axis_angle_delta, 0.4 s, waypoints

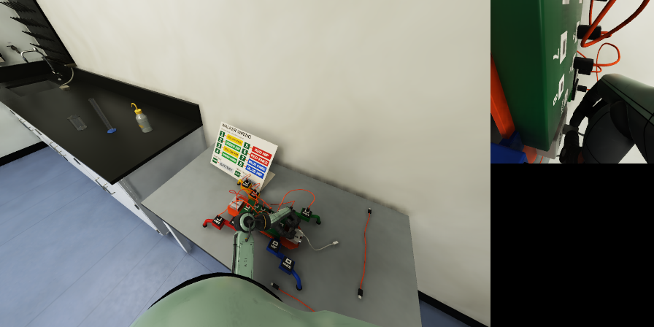R 297 -368 94, -68 -55 -48, 59 -80 7, 1, tips 22 42 128, 24 69 131, 8 54 75, -14 52 68. Base. Head -24 44. Camera 105 -33 807, 66 -29 -69, -40 -92 0

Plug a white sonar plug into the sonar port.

position: 0.0 0.0 0.0; rotation: 0.18 -0.94 -0.30 0.3; gripper: 0.2; thumb: 0.0 -0.1 0.0; index: 0.0 0.1 0.0; middle: 0.0 0.0 0.0; ring: 0.1 -0.1 0.0
base: 0.0 0.0 0.0
head: 0.6 0.0
